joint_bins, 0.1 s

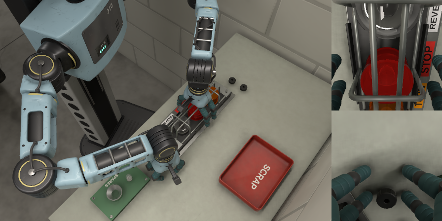R joints 74 66 -84 113 -100 85 -3, 431 -269 16, 0 0 -100, -63 -78 0, 36, tips 19 -26 131, 19 26 131, -19 26 131, -19 -26 131. L joints 88 7 -94 83 89 -86 58, 448 -46 51, -1 1 -100, -95 31 1, 107, tips 19 62 131, 19 -62 131, -19 -61 131, -19 61 131. Torso joints 678. Base. Camera 596 -530 927, -24 44 -87, 91 40 -5

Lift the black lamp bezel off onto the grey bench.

128 128 128 128 128 128 128 83 128 128 128 128 128 128 128 128 128 128 128 128 128 128 128 128 128 128 128 246 128 128 128 128 128 128 128 128 128 128 128 128 128 128 128 128
